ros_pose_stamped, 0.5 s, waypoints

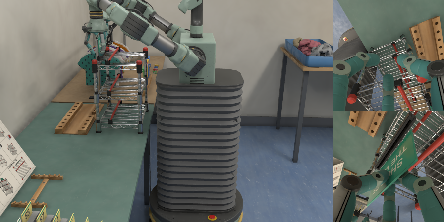R 516 -45 459, 0 28 -96, -100 -1 0, 0, tips 0 -7 146, 4 5 145, -5 5 144. L 475 232 453, 0 0 -100, 99 12 0, 30, tips 0 23 147, 20 -11 147, -20 -12 147. Base. Camera 79 2044 850, 4 -94 -35, -100 -5 0
right_pose: {position: {x: 0.5163, y: -0.0448, z: 0.4592}, orientation: {x: -0.702, y: 0.698, z: 0.100, w: 0.098}}
right_gripper: {position: 0.0000}
right_thumb: {thumb_x: 0.0000, thumb_y: -0.0072, thumb_z: 0.1456}
right_index: {index_x: 0.0040, index_y: 0.0050, index_z: 0.1452}
right_middle: {middle_x: -0.0054, middle_y: 0.0051, middle_z: 0.1442}
left_pose: {position: {x: 0.4752, y: 0.2322, z: 0.4528}, orientation: {x: 0.664, y: 0.748, z: -0.001, w: 0.000}}
left_gripper: {position: 0.0301}
left_thumb: {thumb_x: 0.0000, thumb_y: 0.0227, thumb_z: 0.1471}
left_index: {index_x: 0.0204, index_y: -0.0114, index_z: 0.1467}
left_middle: {middle_x: -0.0199, middle_y: -0.0117, middle_z: 0.1466}
base: {forward: 0.0000, left: 0.0000, turn_left: 0.000}

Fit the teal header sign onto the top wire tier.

right_pose: {position: {x: 0.5211, y: -0.0519, z: 0.4469}, orientation: {x: -0.704, y: 0.691, z: 0.117, w: 0.115}}
right_gripper: {position: 0.0510}
right_thumb: {thumb_x: 0.0000, thumb_y: 0.0277, thumb_z: 0.1176}
right_index: {index_x: -0.0324, index_y: -0.0192, index_z: 0.1007}
right_middle: {middle_x: 0.0306, middle_y: -0.0181, middle_z: 0.1036}
left_pose: {position: {x: 0.4752, y: 0.2319, z: 0.4528}, orientation: {x: 0.664, y: 0.748, z: 0.000, w: 0.000}}
left_gripper: {position: 0.0300}
left_index: {index_x: 0.0202, index_y: -0.0113, index_z: 0.1467}
left_middle: {middle_x: -0.0198, middle_y: -0.0118, middle_z: 0.1466}
base: {forward: 0.0000, left: -0.0001, turn_left: 0.000}
